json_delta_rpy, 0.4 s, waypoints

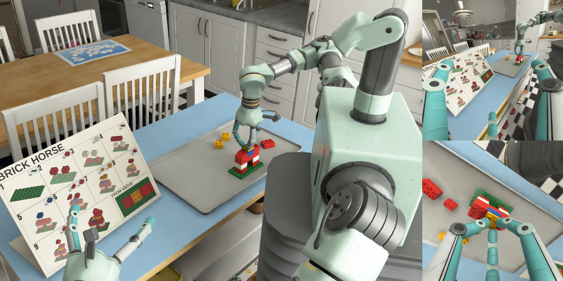R 288 -424 936, 0 0 -100, 56 83 0, 14, tips 0 -14 147, 13 8 147, -13 8 147. L 486 232 1116, 11 -98 -14, -91 -16 38, 142, tips 0 82 147, 71 -41 147, -71 -41 147. Base. Camera 203 729 1676, 15 -83 -54, -98 -19 1

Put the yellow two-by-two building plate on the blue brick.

{"right": {"position": {"x": -0.4, "y": 1.0, "z": -4.1}, "rotation": {"roll": 0.0, "pitch": 0.1, "yaw": 0.0}, "grip": 0.00, "thumb": {"thumb_x": 0.0, "thumb_y": 8.0, "thumb_z": -4.0}, "index": {"index_x": -10.3, "index_y": -6.7, "index_z": -6.0}, "middle": {"middle_x": 10.7, "middle_y": -6.0, "middle_z": -5.6}}, "left": {"position": {"x": 0.1, "y": 0.2, "z": -0.2}}, "base": {"forward": -0.2, "left": -0.1, "turn_left": 0.0}}
